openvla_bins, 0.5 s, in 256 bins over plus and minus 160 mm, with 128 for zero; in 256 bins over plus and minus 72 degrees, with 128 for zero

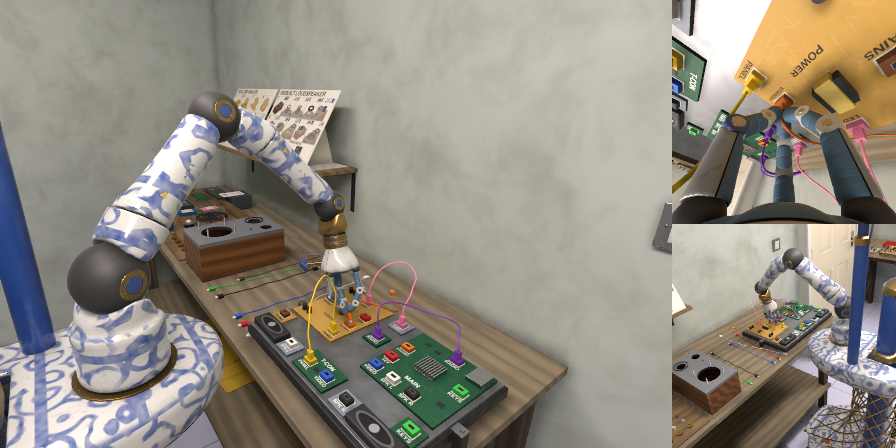R 26 202 925, 17 98 6, 69 -16 71, 1, tips 0 -10 147, 7 3 146, -7 4 146. Base. Camera 588, 2 -94 -33

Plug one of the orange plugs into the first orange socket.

127 130 128 129 112 123 0 128 128 128 128 128 128 132 126 126 128 128 128
